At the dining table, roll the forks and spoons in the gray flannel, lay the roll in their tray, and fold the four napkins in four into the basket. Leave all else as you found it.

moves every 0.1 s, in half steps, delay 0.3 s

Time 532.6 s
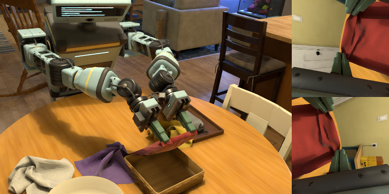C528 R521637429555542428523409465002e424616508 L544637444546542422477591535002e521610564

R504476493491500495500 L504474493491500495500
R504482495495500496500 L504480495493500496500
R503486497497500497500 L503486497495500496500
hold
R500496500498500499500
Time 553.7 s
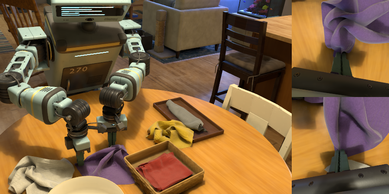C528 R448685455500600500548500412002e380627491 L474684482501600499403500475002e498624556

R497442524 L506444524499528502500
R497446526502500501500 L506446529501530502500
R494452528504500501500 L508452531503532503500
R494456529505498504500 L512456532505532504500
R493456531505498504500 L513456535505530504500
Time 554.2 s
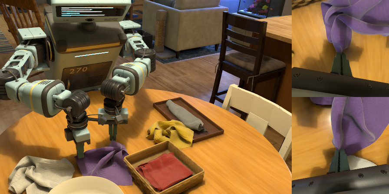C528 R448676458500600500548500412002e377622491 L475676486500600499400500490002e505618557

R495458534 L513458535503530503500
R492462535504498501500 L513460537503532503500e533476515
R492462535505498504500 L514462537503532503500e533472517
R492460537505498504500 L516462538503530503500e534478520
R494462538505498504500 L516462540503530503500
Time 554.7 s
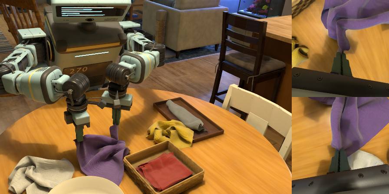C528 R446664466498600503548504413002e375617491 L478664495497600503402497519002e515613561

R494462538 L514460539503532503500
R492458537504498501500e493466502 L514458539505530504500
R491456539505498504500e493456504 L513456541505528505500
R493454540505500504500 L513452543503526505500
R494454542505500504500e498454508 L513452543503522505500
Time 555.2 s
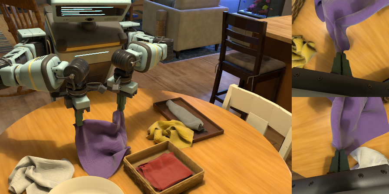C528 R444654476496600507550508414002e373613491 L482653505496600506412493546002e524607566

R494452542506500502500e493446510 L513452543503520505500e525464528
R494450542506500502500e494446513 L512452545505520505500e523458529
R493452542505500504500e497460512 L512452547505520505500e522460531
R493452542505500504500e500470508 L512452545505520505500e520460533
R494452542505500504500e500476508 L512452545503520505500e519464530
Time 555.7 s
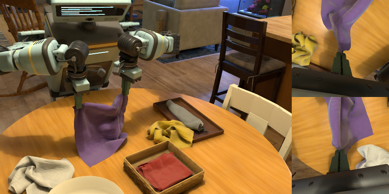C528 R442641487493599511550513414002e371601493 L485641516493599511425488565002e531601573

R494452542506500502500e502476509 L512452545503520505500e517472528
R494452542506500502500 L512452545503520505500e514466531
R493450540505500504500 L511448543503518505500e510460532
R494448538505500504500 L509448542505514504500
R494448538 L509448542505510504500
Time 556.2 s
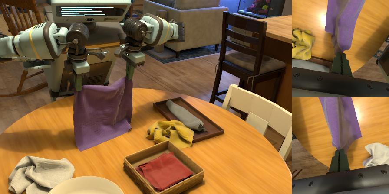C528 R441628498491598515550518415002e370592495 L488628528490598515439482577002e537591581

R494448536503500503500 L508448538505506504500
R495448534505500504500 L506448537503504503500
R496454530 L505454533503502503500
R495460526504500501500 L505460526503502503500
R497468520504500501500e503478511 L505470520504502501500e499482512
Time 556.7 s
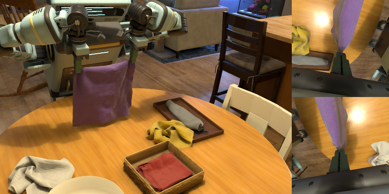C528 R439614508489598519549522416002e372585498 L491614539488597520449477583002e539584588

R497480512 L503480513
R498490506501500502500 L502488509
hold
hold
hold
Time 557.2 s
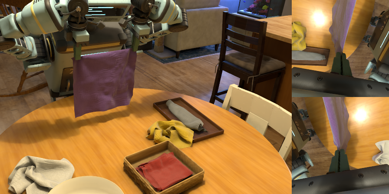C528 R438604514488597522549525416002e373580500 L492605546487597522451475583002e540580592

hold
hold
hold
hold
hold
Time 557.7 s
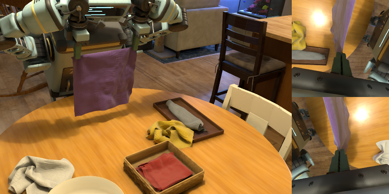C528 R438604514487597522549526417002e373580501 L492604546487597522451475583002e540580592

hold
L500500500
hold
hold
hold
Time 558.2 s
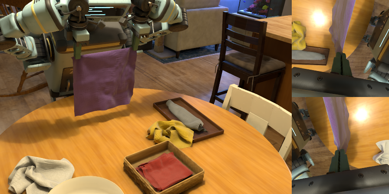C528 R438604514487597522549526417002e373580501 L492604546487597522451474583002e540580592

hold
hold
hold
hold
R492504512502500501500 L494506513504500501500
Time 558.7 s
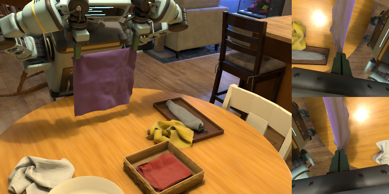C528 R438604514487597522549526417002e373580501 L492604546487597522451474583002e540580592

R483510524504500501500 L487512525505500504500
R476520533507500504500 L482520536507500504500
R475528537510500507500 L481526538509500505500
R482540528510500507500 L486538529510500507500
R489548516509500505500e488520490 L493546517509500507500e516524502
R500552500e494520492 L502552501e515524500
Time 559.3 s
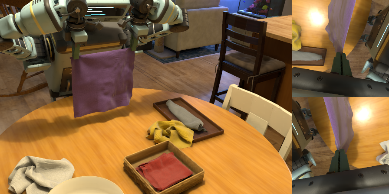C528 R435606519486596525548529417002e371581500 L489606551485596525451471582002e542581594

R506552487 L507552490e509522496
R513550477498500499500 L512550479
R517544469496500499500 L517546469497500497500
R520540464494500498500 L520542464495500496500
R521536462495500496500 L523536463495500496500
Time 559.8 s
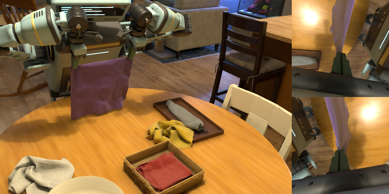C528 R433618522483594531547535419002e368587497 L488618554482594530453465581002e546587594

R521534460495498496500 L523534461495500496500
R521534460495500496500 L523534461495500496500
R521536460494500498500e513508497 L523534461495500496500
R523534461495500496500e513508497 L523534461493500496500e496510491
R523534461493500496500 L521534460493500496500e496510491
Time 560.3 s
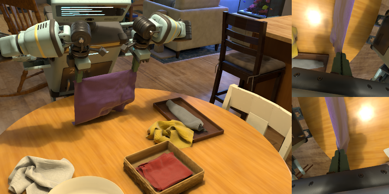C528 R438629513485595527548531418002e371593495 L493629545484595527452469582002e546593591

R521536460493500496500 L521534460493500496500e496510491
R522534458493500496500 L524536459493500496500
R524534459493500496500 L524534459493500496500
R524534459493500496500 L524534459493500496500
R522532458493500496500 L524532459493500496500
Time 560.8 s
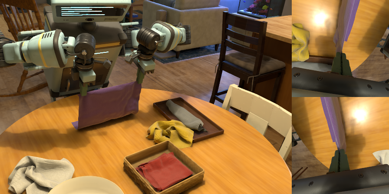C528 R444638503487597522549526417002e374596494 L498637536487597523451474583002e545597588

R522532458491500495500 L524532459493500496500
R524532459491500495500 L524532459491500495500
R524532459491500495500 L523534461491500495500
R523530461491500495500 L523530461491500495500
R520526464493500496500e516506500 L520526464493500496500e491504489
